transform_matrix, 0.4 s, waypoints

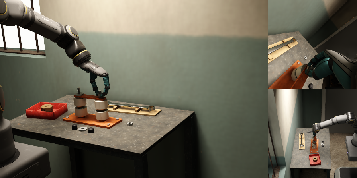R 505 -44 906, 0 0 -100, 4 -100 0, 9, tips 15 28 104, 20 49 105, 4 50 105. Base. Camera -609 -860 1319, 82 50 -28, 51 -86 -6
matrix: 0.999 0.040 0.002 0.505 0.040 -0.999 0.002 -0.044 0.002 -0.002 -1.000 0.906; gripper: 0.009; thumb: 0.015 0.028 0.104; index: 0.020 0.049 0.105; middle: 0.004 0.050 0.105
base: 0.000 0.000 0.000

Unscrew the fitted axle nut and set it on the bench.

matrix: 0.503 0.864 -0.002 0.504 0.864 -0.503 0.001 -0.043 0.000 -0.002 -1.000 0.906; gripper: 0.000; thumb: 0.012 0.041 0.099; index: 0.019 0.044 0.104; middle: 0.005 0.046 0.102
